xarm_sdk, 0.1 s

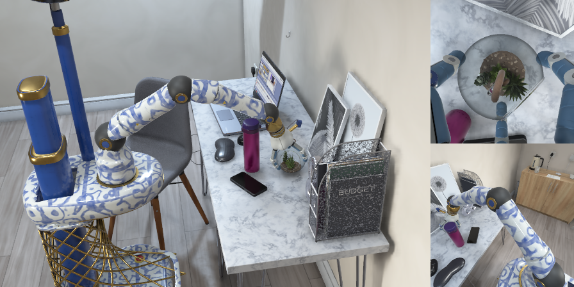R 724 -27 71, 38 18 -91, -11 -96 -24, 105, tips 0 -62 148, 52 29 147, -52 29 147. Camera 267 -1671 1180, 9 85 -52, 99 -14 -6
arm.set_servo_cartesian([723.7, -27.0, 70.5, -165.0, -20.2, -12.0])
arm.set_gripper_position(626)
arm.move_thumb(0.0, -62.4, 147.6)
arm.move_index(51.6, 28.7, 147.2)
arm.move_middle(-52.0, 28.6, 146.9)

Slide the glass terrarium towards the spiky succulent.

arm.set_servo_cartesian([726.2, -19.6, 72.2, -165.0, -20.2, -3.9])
arm.set_gripper_position(538)
arm.move_thumb(0.0, -52.0, 148.1)
arm.move_index(34.8, 20.6, 147.0)
arm.move_middle(-34.8, 20.4, 146.7)
